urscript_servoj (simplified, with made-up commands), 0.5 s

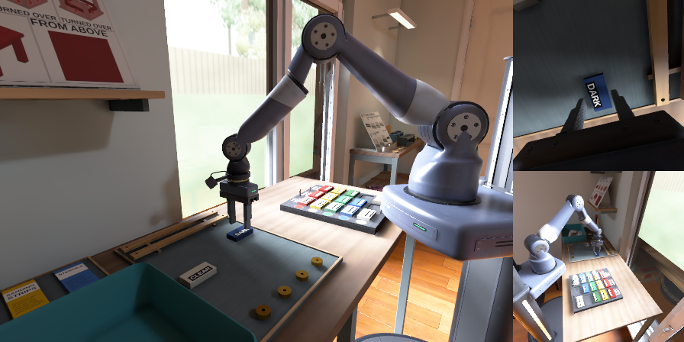R joints 17 61 73 0 46 -61, 559 -156 52, -1 0 -100, 69 -73 0, 48. Torso joints 578. Base. Camera 603 597 395, -12 -96 -24, -99 13 -1
servoj([0.3017, 1.0703, 1.2815, -0.0045, 0.7944, -1.0576])
rq_move(144)
set_torso([0.578])
set_base([0.000, 0.000, 0.0000])

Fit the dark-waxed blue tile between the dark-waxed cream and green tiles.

servoj([0.3030, 1.0731, 1.2849, -0.0034, 0.7845, -1.0598])
set_base([0.000, 0.000, 0.0004])
